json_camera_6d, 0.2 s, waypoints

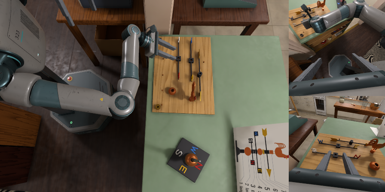R 152 -227 985, 82 21 53, -5 95 -30, 47. L -268 -353 809, 19 66 73, -54 69 -49, 128. Base. Camera 1780, -6 -30 -95
{"right": {"position": [0.152, -0.227, 0.985], "rotation": [0.567, -0.216, -0.795, -0.054, 0.953, -0.297], "gripper": 0.047}, "left": {"position": [-0.268, -0.353, 0.809], "rotation": [0.823, 0.298, -0.483, -0.536, 0.689, -0.488], "gripper": 0.128}, "base": [0.000, 0.000, 0.000]}

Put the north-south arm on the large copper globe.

{"right": {"position": [0.168, -0.218, 1.013], "rotation": [0.567, -0.215, -0.795, -0.053, 0.954, -0.296], "gripper": 0.047}, "left": {"position": [-0.268, -0.353, 0.809], "rotation": [0.823, 0.299, -0.483, -0.536, 0.689, -0.488], "gripper": 0.128}, "base": [0.000, 0.000, 0.000]}
